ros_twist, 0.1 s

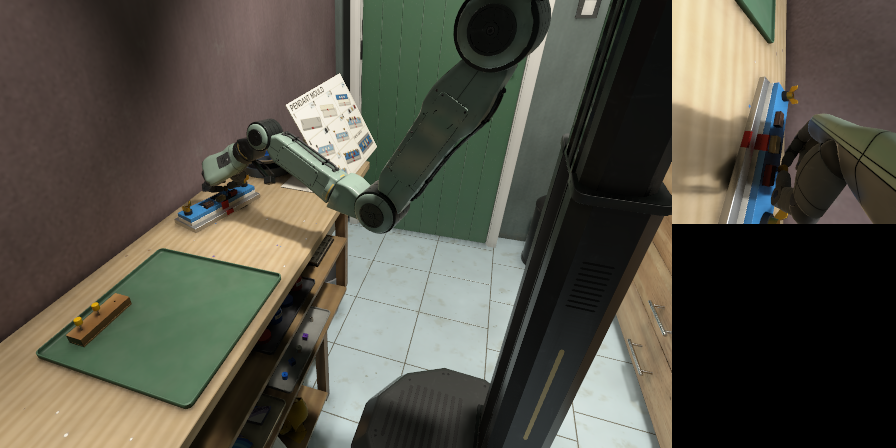R 754 -134 53, 40 -53 -75, 76 64 -5, 1, tips 22 41 128, 24 68 131, 8 53 85, -13 48 75. Base. Camera 65 713 585, 32 -78 -54, -93 -37 -2

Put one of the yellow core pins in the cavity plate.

twist: {linear: {x: 0.000, y: 0.000, z: 0.000}, angular: {x: 0.00, y: 0.00, z: 0.00}}
gripper: {position: 0.000}
thumb: {thumb_x: 0.000, thumb_y: 0.000, thumb_z: 0.000}
index: {index_x: 0.000, index_y: 0.000, index_z: 0.000}
middle: {middle_x: 0.000, middle_y: 0.000, middle_z: 0.000}
ring: {ring_x: 0.000, ring_y: 0.010, ring_z: -0.006}
cmd_vel: {linear: {x: 0.000, y: 0.000}, angular: {z: 0.00}}
